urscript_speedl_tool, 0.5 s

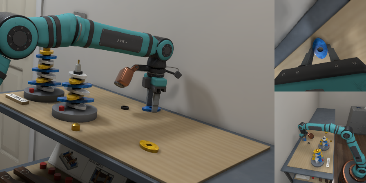R 99 396 1437, 0 100 0, 36 0 -93, 45. Base. Camera 417, 3 23 97, 99 -11 0

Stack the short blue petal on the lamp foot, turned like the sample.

speedl(in_tool([-0.127, 0.024, -0.159, 0.00, 0.00, 0.02]), a=5)
rq_move(177)
set_base([0.000, 0.000, 0.000])
